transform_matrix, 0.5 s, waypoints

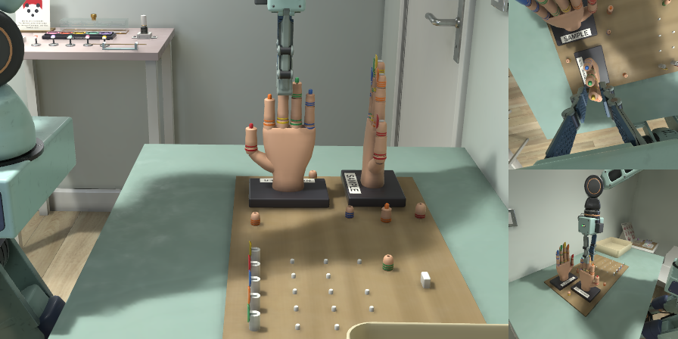R 419 327 226, 0 0 -100, 7 -100 0, 26. Base. Camera 456 -952 546, -6 93 -35, 100 7 0
matrix: 0.998 0.070 0.002 0.419 0.070 -0.998 0.001 0.327 0.002 -0.001 -1.000 0.226; gripper: 0.026
base: 0.000 0.000 0.000

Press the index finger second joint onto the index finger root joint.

matrix: 0.998 0.069 -0.001 0.419 0.069 -0.998 -0.001 0.327 -0.001 0.001 -1.000 0.250; gripper: 0.029
